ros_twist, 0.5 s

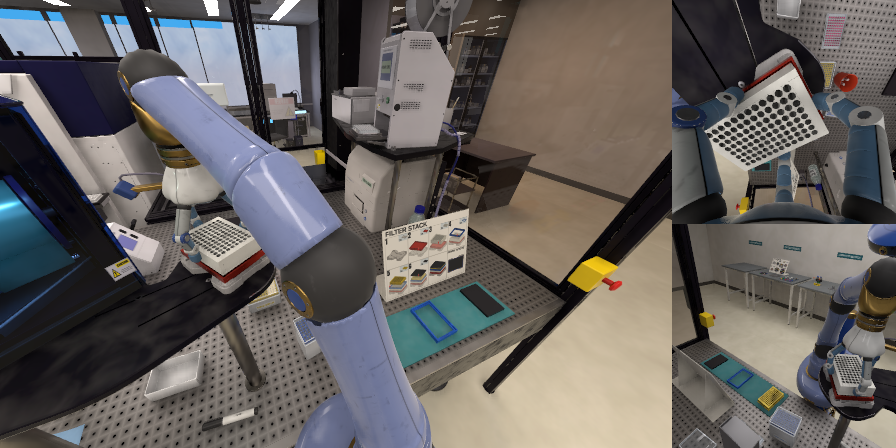R 440 208 499, 6 3 -100, 89 -45 4, 86, tips 0 -57 146, 37 21 146, -45 27 147. Base. Camera 22 118 765, 76 -31 -57, -38 -92 0

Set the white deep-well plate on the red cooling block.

twist: {linear: {x: 0.000, y: 0.001, z: -0.020}, angular: {x: 0.00, y: 0.00, z: 0.00}}
gripper: {position: 0.071}
thumb: {thumb_x: 0.000, thumb_y: 0.000, thumb_z: 0.000}
index: {index_x: 0.000, index_y: 0.000, index_z: 0.000}
middle: {middle_x: 0.000, middle_y: 0.000, middle_z: 0.000}
cmd_vel: {linear: {x: 0.000, y: 0.000}, angular: {z: 0.000}}
